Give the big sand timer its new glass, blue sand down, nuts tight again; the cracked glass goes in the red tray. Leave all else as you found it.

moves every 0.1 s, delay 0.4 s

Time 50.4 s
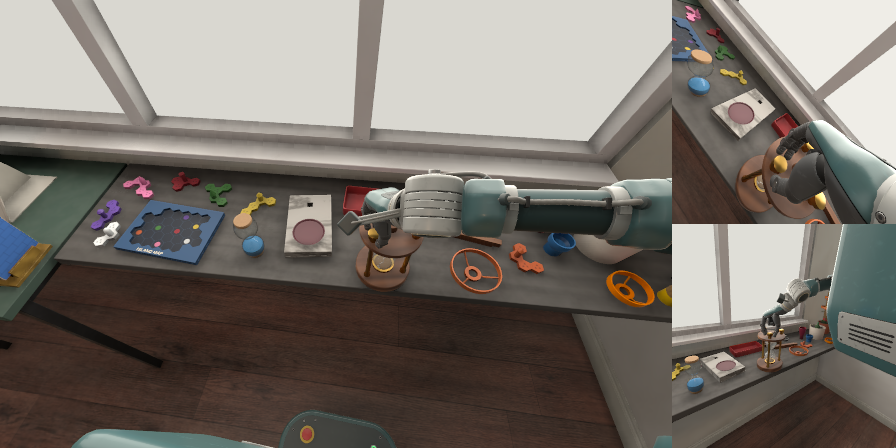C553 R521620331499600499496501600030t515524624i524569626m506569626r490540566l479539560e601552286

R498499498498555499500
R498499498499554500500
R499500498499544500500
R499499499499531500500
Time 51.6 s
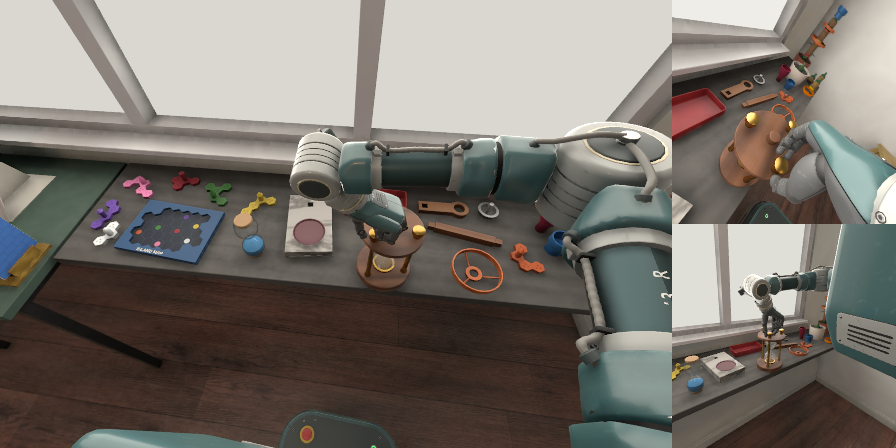C553 R522619331499600501600500509030t515524624i524569626m506569626r490540566l479539560e572557304

R499500499500499500500t500505500i500494500m500494500
R499500499500496500500
R499500499500488500500t500505500i500494500m500494500
R500499500500478500500t500499500i500494500m500499500
R499500500500467500500t500502499i499498499m500498499
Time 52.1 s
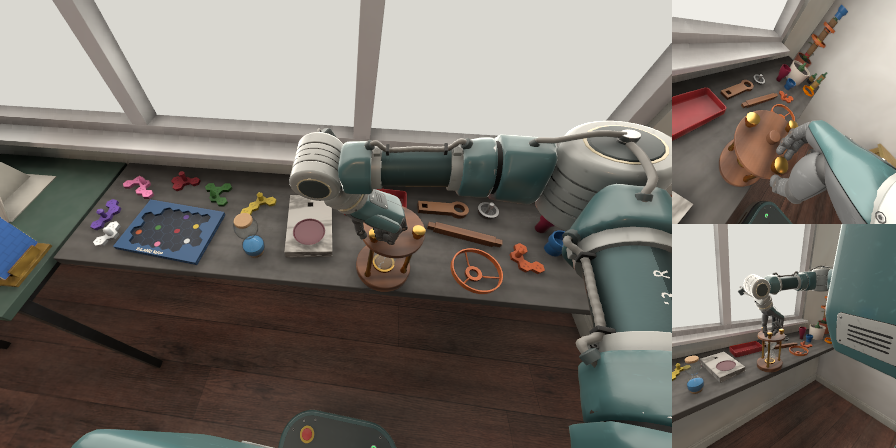C553 R521619330499600501600500510029t515525624i524569626m506569626r490540566l479539560e572556304

R499500500500459499500t500507498i499498499m500497498r500500499l500500499
R499500499501455499500t501512497i499497498m500495498r500500497l501500497
R499500499501454500500t500509498m500496499
R500500499500454500500t500510498r500500497l501501497
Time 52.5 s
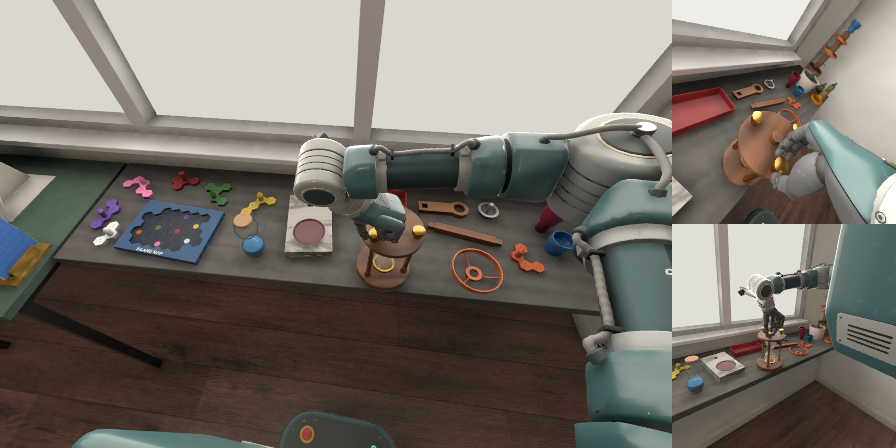C553 R522619331499600501594501534021t515527625i524562626m506564626r490540566l479539560e576552303

R500500500500454499500t500510497i499496499m500495498r500500497l501500497
R500500500500455499500t499512497i499495499r500500497l500500498
R500500500500455500500r500500497l500500498
R500500500500454500500r500500497l500500498
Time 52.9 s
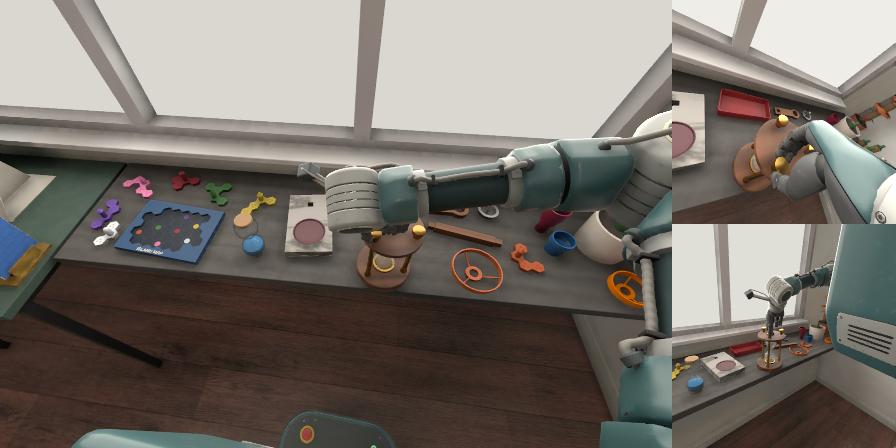C553 R521619331499600500552501585019t516529624i524563625m506563625r490540563l479539557e590548295

R500500500500454500500t498511497l500501498
R500500500500455500500
R500501500500455501500r499501499l500501499
R499500500497461504500
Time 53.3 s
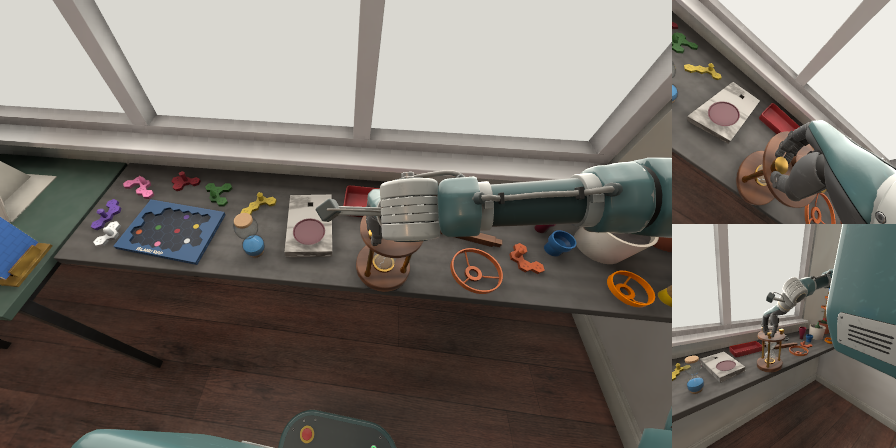C553 R521620330500600499486501599019t516529624i524563625m506563625r490540559l479540554e603547283

R498499500494465504500
R498500500497459502500m500494498r500501499l500501499
R499501500503448499500
R499501500506444499500
